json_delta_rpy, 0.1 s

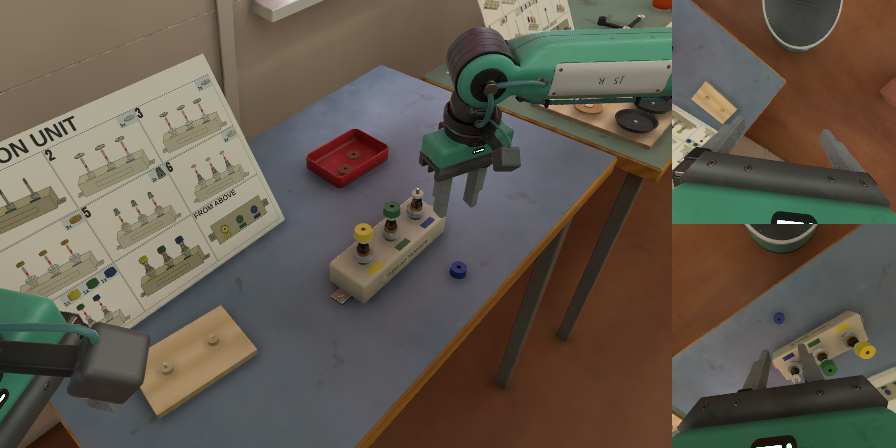R 313 -554 132, 2 -1 -100, 78 63 1, 41. L 536 -39 307, 0 0 -100, 0 100 0, 110. Base. Camera 326 34 636, 20 -70 -69, -97 -24 -3

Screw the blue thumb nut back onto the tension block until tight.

{"right": {"position": {"x": -6.8, "y": 6.4, "z": -14.9}}}
